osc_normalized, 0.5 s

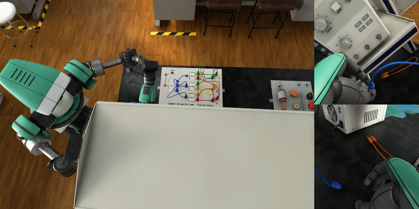R 418 117 63, 27 45 -85, 86 -52 0, 19, tips 15 23 124, 15 70 125, 6 43 74, -10 40 66, -22 39 59. L 533 231 317, 8 -17 -98, -37 91 -19, 1, tips 16 -35 124, 16 -58 126, 7 -45 63, -10 -43 56, -22 -42 51. Base. Camera 910 -61 1396, -28 28 -92, 83 56 -8

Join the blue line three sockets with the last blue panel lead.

[0.000, 0.000, 0.000, 0.000, 0.000, 0.000, 0.61, 0.000, 0.000, 0.000, 0.000, 0.000, 0.000, 0.000, 0.000, 0.000, 0.000, 0.000, 0.000, 0.000, 0.000, 0.000, 0.030, 0.079, 0.239, 0.227, 0.123, 0.167, 1.00, -0.001, -0.028, -0.010, 0.006, 0.029, -0.012, 0.000, 0.000, 0.000, 0.000, 0.000, 0.000, 0.000, 0.000, 0.000, 0.000, 0.000, 0.000]
